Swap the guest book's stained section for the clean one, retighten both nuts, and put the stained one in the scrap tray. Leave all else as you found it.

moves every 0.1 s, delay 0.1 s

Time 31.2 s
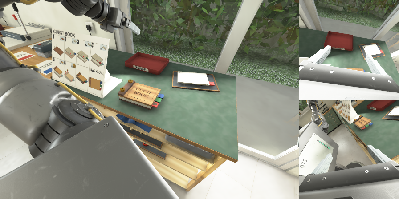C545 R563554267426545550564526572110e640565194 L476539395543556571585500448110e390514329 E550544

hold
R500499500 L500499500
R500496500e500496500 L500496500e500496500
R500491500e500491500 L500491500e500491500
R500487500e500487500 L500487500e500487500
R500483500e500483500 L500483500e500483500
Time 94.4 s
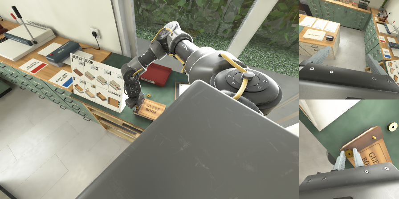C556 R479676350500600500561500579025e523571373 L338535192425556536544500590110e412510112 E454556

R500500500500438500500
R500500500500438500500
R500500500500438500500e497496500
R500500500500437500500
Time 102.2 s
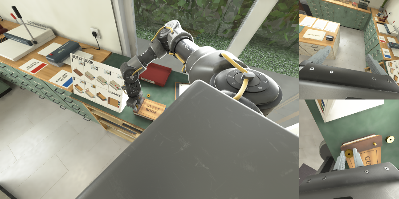C556 R479674350500600500544500590024e523570374 L338535192425556536544500590110e412510112 E454556

R519490515500506500500
R529493523499509500500
R539497532499512500500
R545500537500514500500e551491504
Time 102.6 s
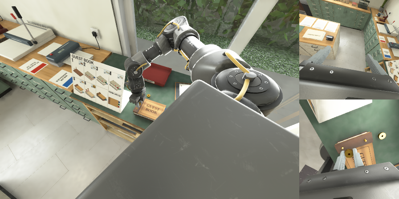C556 R485670356500600500550500586024e531567376 L338535192425556536544500590110e413510112 E454556

R548502539500515500500e550492501
R547503538500515500500e547495498
R542507535501516500500e541499496
R534512528501517500500e528502496
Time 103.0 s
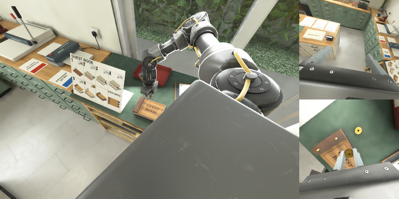C556 R502670370500600499566500575024e550564376 L338535192425556536544500590110e412510112 E454556

R523520519501519500500
R514526511500519500500
R506530504500519500500
R501529501500516500500
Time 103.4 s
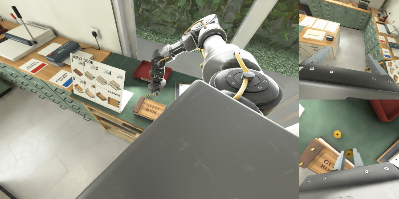C556 R512677378500600500582500557024e557567375 L338535192425556536544500590110e412510112 E454556

R500525500500512500500
R500520500500507500500
R499513500
R500507500501501500518
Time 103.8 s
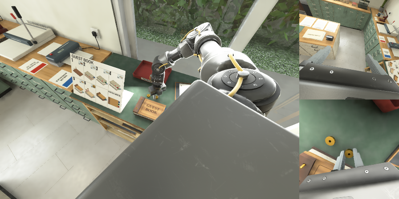C556 R513687378500600499590500543024e555573374 L338535192425556536544500590110e413510112 E454556

hold
hold
hold
hold
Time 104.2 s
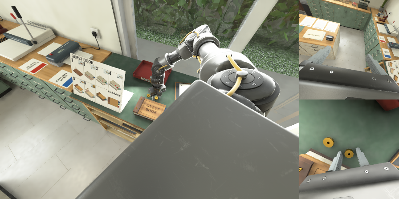C556 R513689378500600500591500542042e554574374 L338535192425556536544500590110e413510112 E454556

hold
R500496500
R500490500
R500480500
R500473499
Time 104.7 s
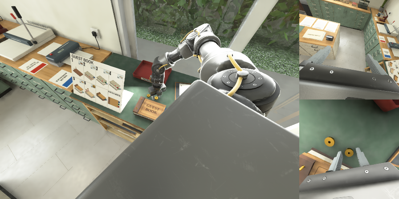C556 R512687378500600500591500542042e555573374 L338535192425556536544500590110e413510112 E454556

R498466499500502500500
R496466497501504499500
R491470495503507499500
R486477492505511498510
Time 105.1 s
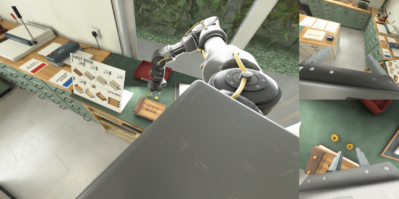C556 R511674378500600501592499539042e559567374 L338535192425556536544500590110e412510112 E454556

R481485489507515498500e478495504
R477490487508517497500
R475493485509518498500
R475494485509519499500
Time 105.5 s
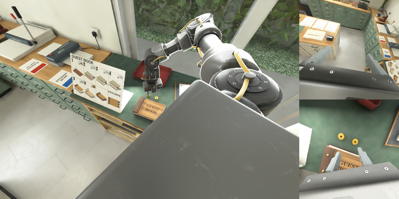C556 R504669374504599510598494520052e552565376 L338535192425556536544500590110e412510112 E454556

R476496485510519499500
R476498485510519499500
R476500485511519500500e446502496
R475501485511519501500e440496493
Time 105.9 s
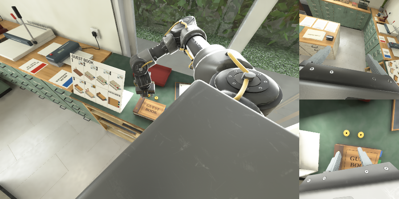C556 R495667368509597521599492494052e537567376 L338535192425556536543500590110e412510112 E454556

R476501486511518502500e439491490
R477501486510517502500e442494486
R482502488508514501500e452496486
R486501491506511501500e464500487
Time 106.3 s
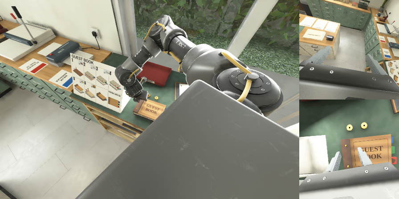C556 R486668363513594532595497470052e515565372 L338535192425556536543500590110e413510112 E454556

R492501495504507501500e478501491
R496501497503504501500
hold
R499500499
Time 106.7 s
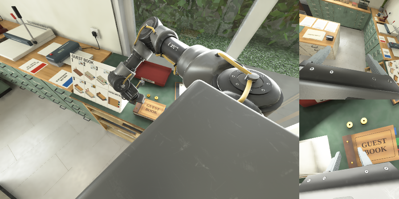C556 R483668360515592536592500462052e504565369 L338535192425556536544500590110e413510112 E454556

hold
hold
hold
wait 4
R501504500
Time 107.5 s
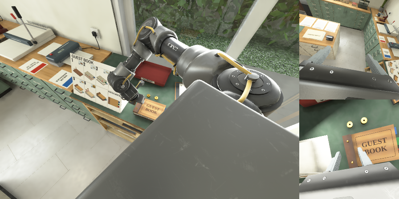C556 R483668360515592536592500462052e504565368 L338535192425556536544500590110e412510112 E454556

R501508500
R501515500
R500518501500499500500
R500520501
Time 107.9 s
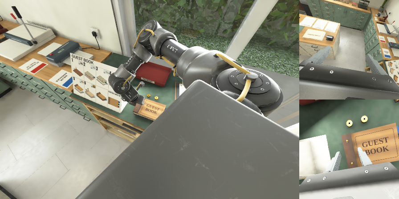C556 R483672360515592536592500462052e504568368 L338535192425556536544500590110e412510112 E454556

R500518500
R500513500
R500507500
R500503500
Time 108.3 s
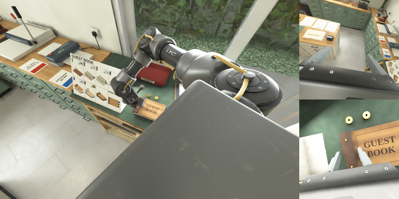C556 R483678361515592536593500463052e504573367 L338535192425556536544500590110e413510112 E454556

hold
hold
R500500500500500500460
R500500500500500500460
R500500500500500500460
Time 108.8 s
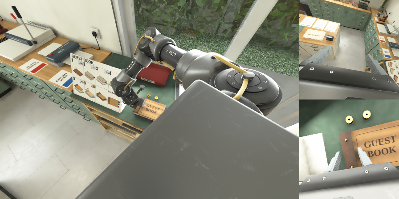C556 R483679361515592536593500463052e504573367 L338535192425556536544500590110e412510112 E454556

R500500500500500500460
R500500500500500500465
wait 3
R500498500
R500495500
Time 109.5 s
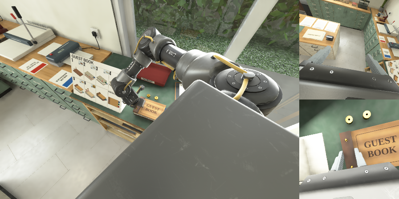C556 R483679360515592536593500463033e504573367 L338535192425556536544500590110e412510112 E454556

R500489500
R500484500
R501478500
R503474500
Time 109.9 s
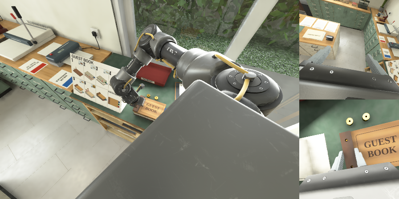C556 R483674360514592536593500463033e504571367 L338535192425556536544500590110e412510112 E454556

R510474498500499500500e504477506
R520477496e504473506
R535484494500497499500e511478508
R546490493500496499500
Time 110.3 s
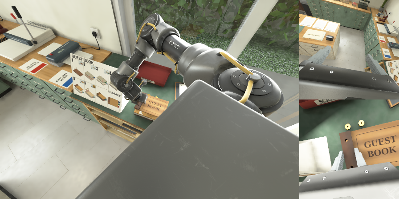C556 R487665360513592537593501464033e506563369 L338535192425556536544500590110e413510112 E454556

R556496491499495499500
R560498491499495499500
R563500490500495499500
R563500490500495499500
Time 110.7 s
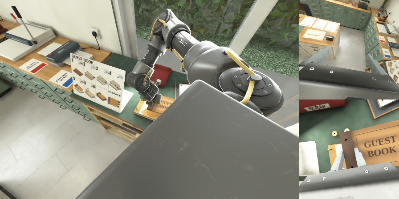C556 R508663356511592537595500470033e517561374 L338535192425556536544500590110e412510112 E454556

R561500490500495500500
R561499490500495499500
R560500490500495499500
R557503490500496500500
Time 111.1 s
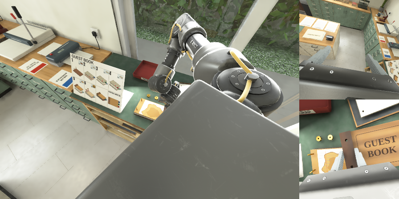C556 R532663353509592538597500477033e537565376 L338535192425556536544500590110e413510112 E454556

R548511491499497500500e604511482
R537518493500497500500e607511471
R525526497
R513530500
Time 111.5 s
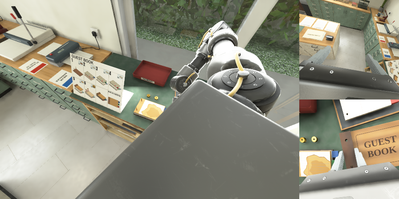C556 R549669349507592538598500481033e571570371 L338535192425556536544500590110e412510112 E454556

R503529501
R498525501
R497517501
R497510500
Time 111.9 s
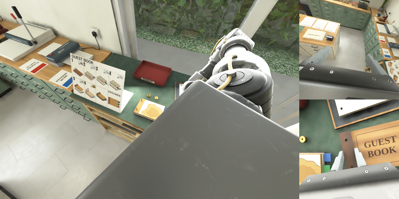C556 R552679350508592539598500482033e585573364 L338535192425556536544500590110e413510112 E454556

R499504499
hold
hold
R500500500500500499500
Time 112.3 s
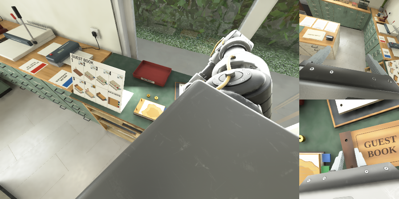C556 R551681350507592538598500482033e585574363 L338535192425556536544500590110e412510112 E454556

hold
hold
hold
hold
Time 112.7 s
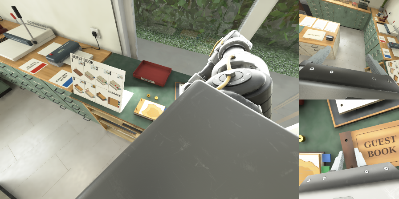C556 R551681350507592538598500482033e584575364 L338535192425556536544500590110e413510112 E454556

hold
R500502499
R500505500
R500510500
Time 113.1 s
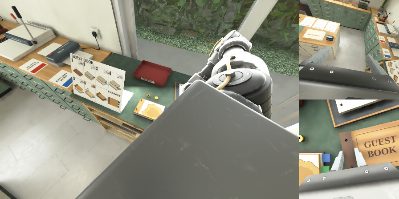C556 R551682350507592538598500482033e584575364 L338535192425556536544500590110e412510112 E454556

R501513500
R501511499500499500500e503507496
R501508500500499500519e506505496
hold
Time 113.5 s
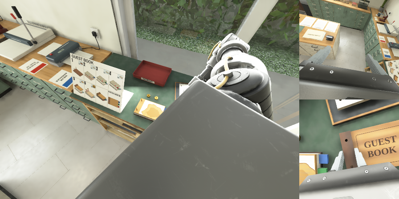C556 R551686349507592538598500482033e584577363 L338535192425556536544500590110e412510112 E454556

hold
hold
hold
hold
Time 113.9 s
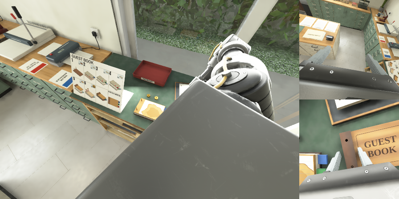C556 R551686350507592538598500482052e585578363 L338535192425556536544500590110e412510112 E454556

hold
R500496499
R500490499
R500480500
R500473501
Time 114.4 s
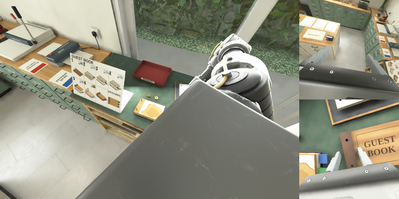C556 R551685349507592538598500483052e585577363 L338535192425556536544500590110e412510112 E454556

R499467500500499500500
R498466498499497499500
R495472497498494498500
R492479496496490496492
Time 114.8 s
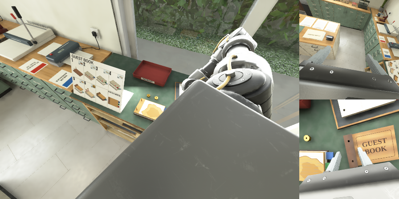C556 R550673349506592538599500484052e587571363 L338535192425556536544500590110e412510112 E454556

R489489495495486494500
R487495493494483494500
R486499492493481494500
R485499491493480494500
